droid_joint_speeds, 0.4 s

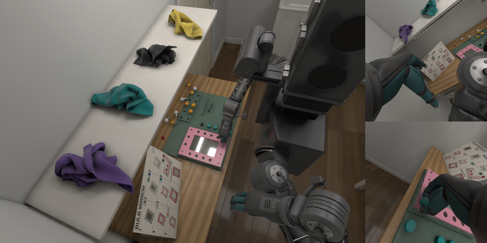R joints 45 61 -96 130 49 -36 -11, 250 -97 58, 1 0 -100, 8 100 0, 27, tips 15 26 124, 24 68 126, 6 68 125, -10 40 66. L joints 112 134 -24 138 142 -114 23, 72 374 574, 0 0 -100, -100 0 0, 96, tips 15 12 123, 21 -106 124, 4 -106 125, -13 -107 122. Torso joints 660. Base. Camera 159 537 1250, 28 -47 -84, -93 -36 -11

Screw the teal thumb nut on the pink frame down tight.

[0.58, -0.41, -0.32, -0.42, 1.54, -0.53, -2.16, 0.72, 0.000, 0.000, 0.000, 0.000, 0.000, 0.000, 0.000, 0.000, 0.000, 0.000, 0.000, 0.000, 0.01, 0.00, -0.01, 0.01, 0.00, 0.00, 0.00, 0.00, 0.000, 0.000, 0.000, 0.000, 0.000, 0.000, 0.000, 0.000, 0.000, 0.000, 0.000, 0.000, 0.002, 0.000, 0.000, 0.000]
